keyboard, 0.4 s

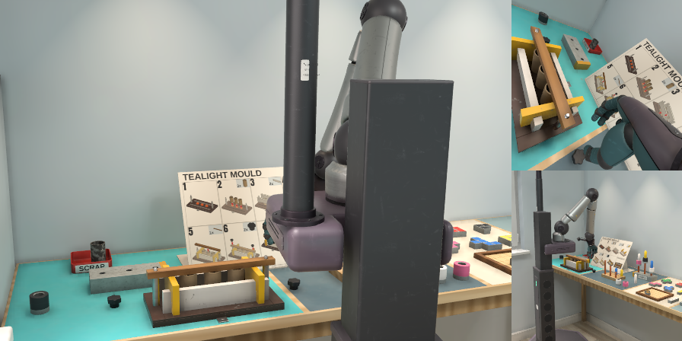R 70 430 1329, -1 100 -1, -83 0 55, 42, tips 15 18 124, 24 76 126, 6 75 125, -10 40 66, -22 39 59. Base. Camera 565, 0 19 98, 100 -1 0

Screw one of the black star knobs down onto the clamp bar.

> d19 f60 w10 q13 x1
